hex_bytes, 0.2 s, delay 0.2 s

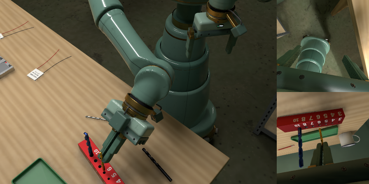R -75 580 294, -54 65 -54, 71 0 -70, 4. L 205 536 604, 0 100 0, -99 0 -17, 110. Camera 1502, 0 77 64, 100 0 0

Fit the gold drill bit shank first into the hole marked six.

81C80181B800800800FFF800800800800800800000
